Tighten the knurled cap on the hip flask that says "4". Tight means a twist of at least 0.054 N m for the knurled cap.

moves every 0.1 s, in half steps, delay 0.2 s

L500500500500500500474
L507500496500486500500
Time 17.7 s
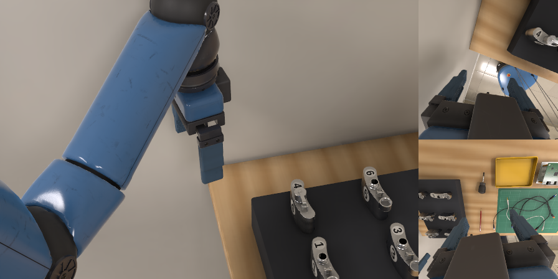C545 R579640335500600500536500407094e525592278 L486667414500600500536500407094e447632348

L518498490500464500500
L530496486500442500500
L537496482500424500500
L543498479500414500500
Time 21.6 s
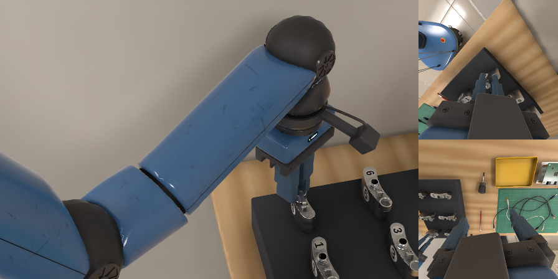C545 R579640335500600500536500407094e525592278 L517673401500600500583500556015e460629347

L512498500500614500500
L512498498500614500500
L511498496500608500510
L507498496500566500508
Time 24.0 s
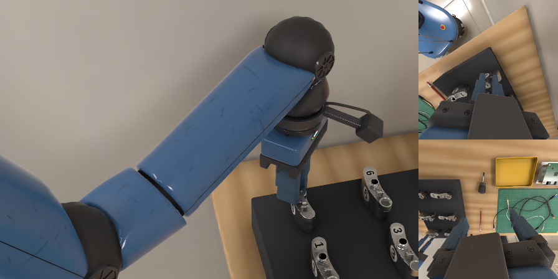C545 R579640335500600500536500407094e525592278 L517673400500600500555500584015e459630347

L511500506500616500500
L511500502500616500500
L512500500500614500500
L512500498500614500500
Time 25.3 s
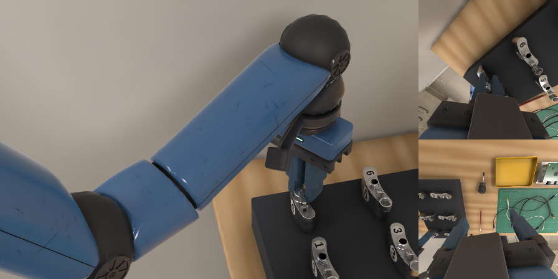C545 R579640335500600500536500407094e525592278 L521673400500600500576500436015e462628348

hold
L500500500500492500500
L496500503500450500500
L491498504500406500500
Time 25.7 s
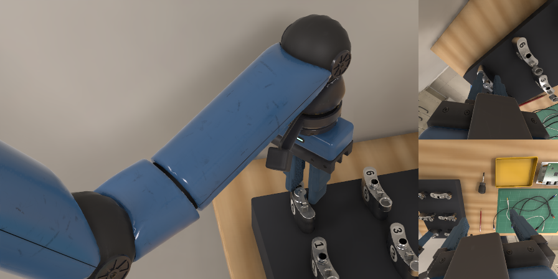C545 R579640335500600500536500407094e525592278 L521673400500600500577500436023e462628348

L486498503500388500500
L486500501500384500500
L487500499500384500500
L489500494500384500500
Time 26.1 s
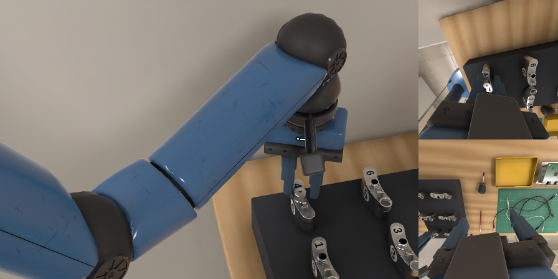C545 R579640335500600500536500407094e525592278 L519673401500600500600500500023e461629348

L490500492500386500500
L492500491500396500486
L495498495500436500500
L498498498500478500500
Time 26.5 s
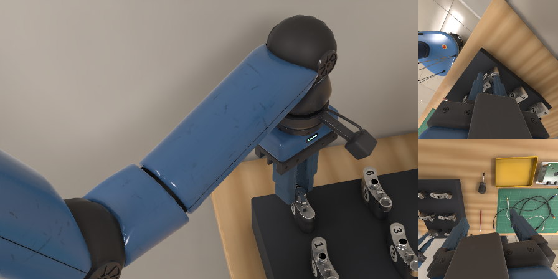C545 R579640335500600500536500407094e525592278 L517674400500600500564500577023e459630346

hold
hold
hold
L500500500500508500494
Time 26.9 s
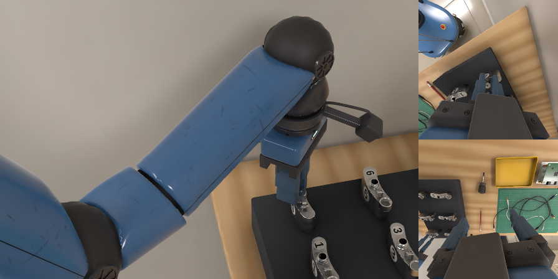C545 R579640335500600500536500407094e525592278 L516673400500600500548500587015e459630346

L503500504500548500500
L507500507500592500500
L509500506500612500500
L511500504500616500500
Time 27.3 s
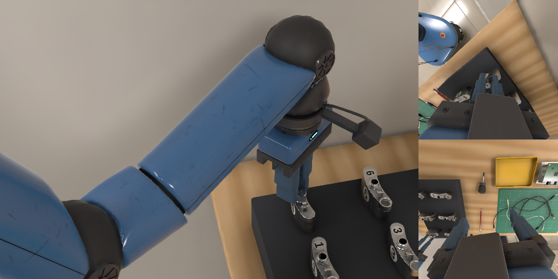C545 R579640335500600500536500407094e525592278 L517673400500600500576500564015e460629347

L513500501500614500500
L512500500500614500500
L512500498500616498500
L511500496500608498510
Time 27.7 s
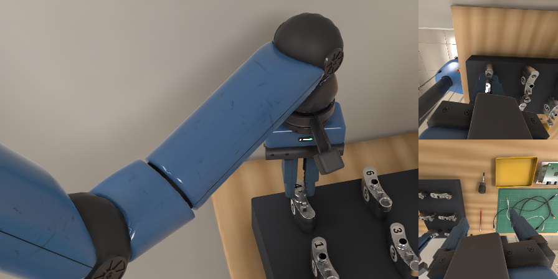C545 R579640335500600500536500407094e525592278 L520673401500600500598501482015e462628348

L507500496500566500508
L502500498500522500500
hold
L500498500500492500500
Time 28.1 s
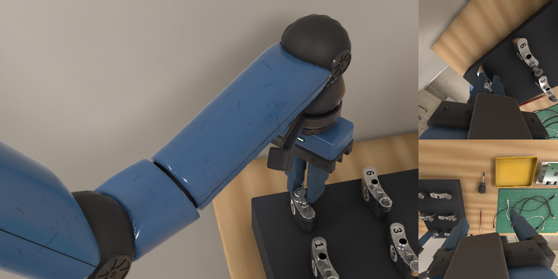C545 R579640335500600500536500407094e525592278 L521673400500600500576500436023e462628348

L496498503500456500500
L493498504500418500500
L488500500500402500500
L487500499500400500500
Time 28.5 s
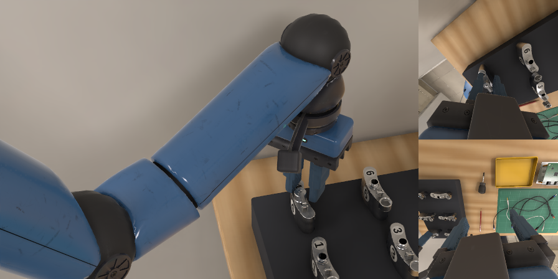C545 R579640335500600500536500407094e525592278 L521673401500600500593500463023e462628348

L489500498500398500500
L491500498500398500500
L493500495500402500500
L493498493500408500485
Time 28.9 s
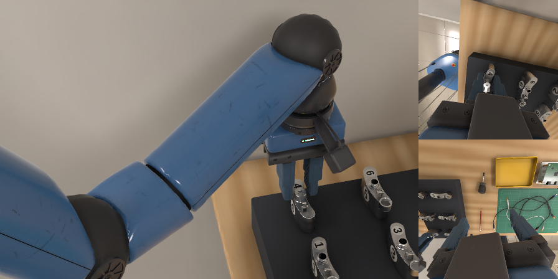C545 R579640335500600500536500407094e525592278 L518673401500600500592500539023e461629347

L495498495500444500500
L500500498500482500500
hold
L500500500500500500500
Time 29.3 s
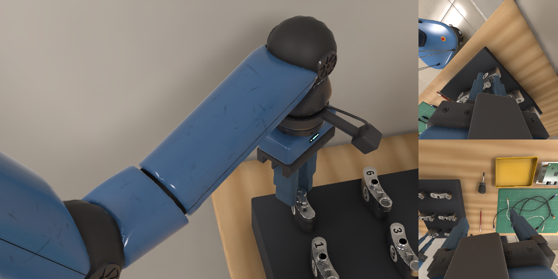C545 R579640335500600500536500407094e525592278 L517673400500600500567500574016e460630347

hold
L500500500500508500500
L502500502500546500500
L507500505500586500500
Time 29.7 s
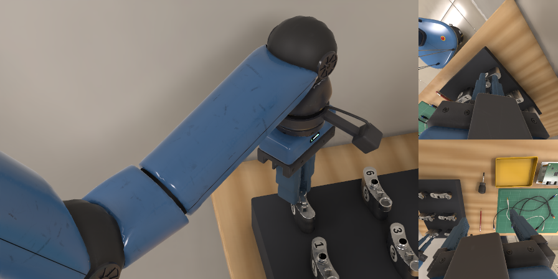C545 R579640335500600500536500407094e525592278 L517673400500600500569500573015e460629347

L509500502500602500500
L509500502500600498500
L508500500500588498500
L506498499500574500500
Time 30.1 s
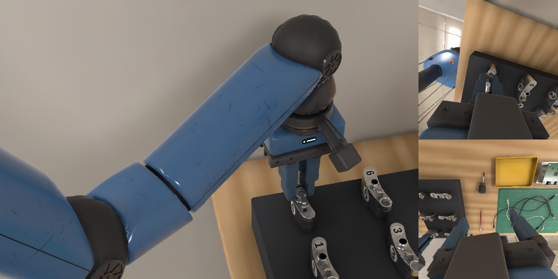C545 R579640335500600500536500407094e525592278 L519673401500600500599500511015e461629348

L506498499500558500500
L504500499500544500500
L502498500500530498500
L502498500500520498500
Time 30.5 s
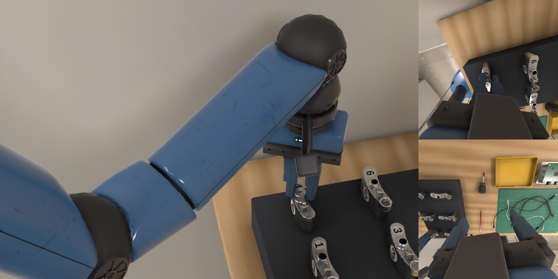C545 R579640335500600500536500407094e525592278 L520673400499600500594500465015e462628348

L502500500500512500500
L502500500502508500500
hold
L500500500500502500500
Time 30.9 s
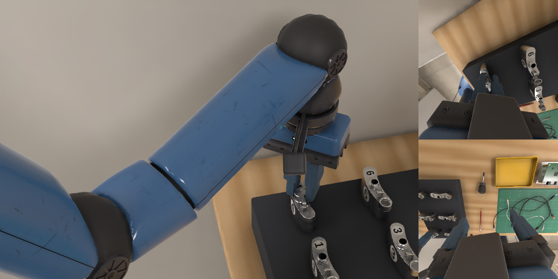C545 R579640335500600500536500407094e525592278 L520673400500600500590500456015e462628348

hold
hold
L500500500500500500515
hold
hold
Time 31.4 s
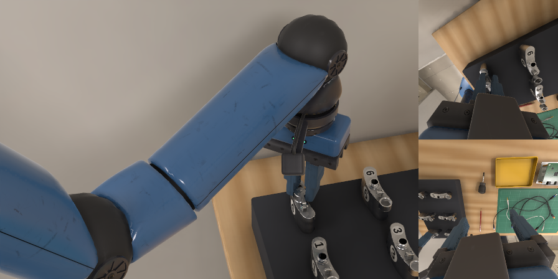C545 R579640335500600500536500407094e525592278 L520673400500600500589500455015e462628348

hold
hold
hold
L500490498
L500476498
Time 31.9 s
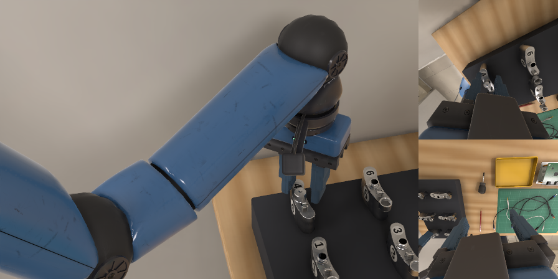C545 R579640335500600500536500407094e525592278 L520674400500600500589500455030e462628348

L496462499500500500540
L492454500500500500540
L473466495500500500540
L447492489500500500540
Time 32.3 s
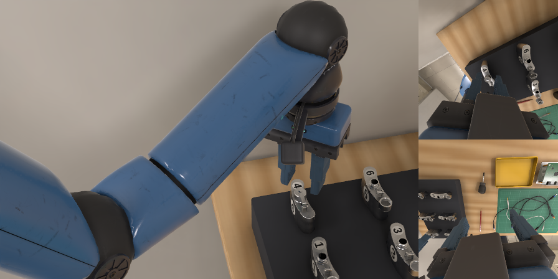C545 R579640335500600500536500407094e525592278 L520666400500600500589500455034e462628348

L423516485500500500540
L407526483500500500531
L407524483
L421518484
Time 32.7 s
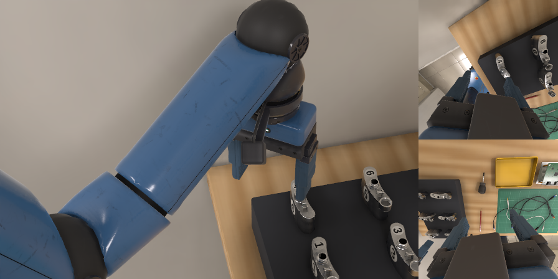C545 R579640335500600500536500407094e525592278 L504668397501600500589500455091e451633342

L447512489
hold
L498502498
hold
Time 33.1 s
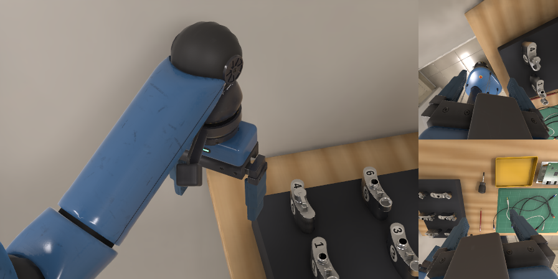C545 R579640335500600500536500407094e525592278 L492670395501600500589499455094e444636336

L500500500
hold
R498498498
hold
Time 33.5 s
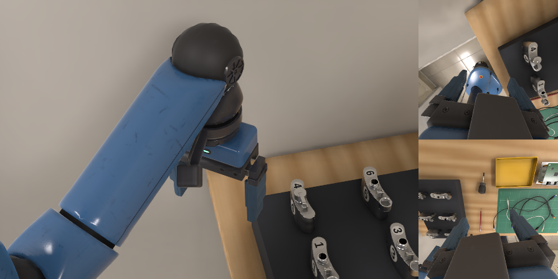C545 R579640335500600500536500407094e525592278 L492671395500600500589500455094e444636336

hold
hold
hold
hold
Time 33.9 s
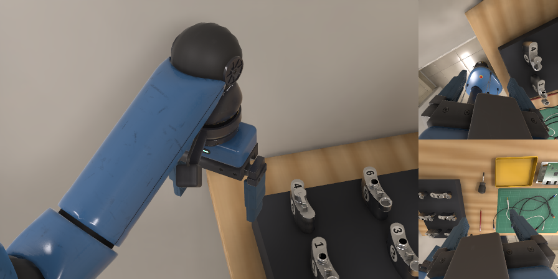C545 R579640335500600500536500407094e525592278 L492671395500600500589500455094e444636336

hold
hold
hold
hold
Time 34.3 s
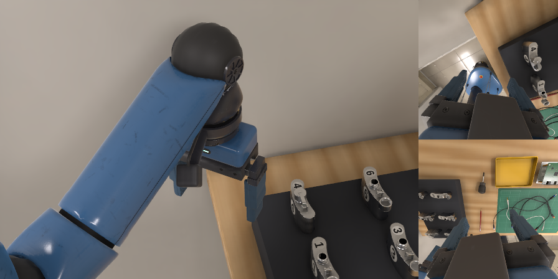C545 R579640335500600500536500407094e525592278 L492671395500600500589500455094e444636336

hold
hold
hold
hold
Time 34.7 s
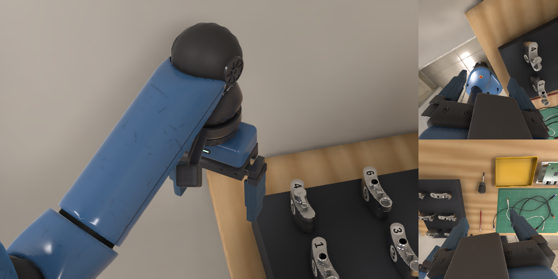C545 R579640335500600500536500407094e525592278 L492671395500600500589500455094e444636336

done
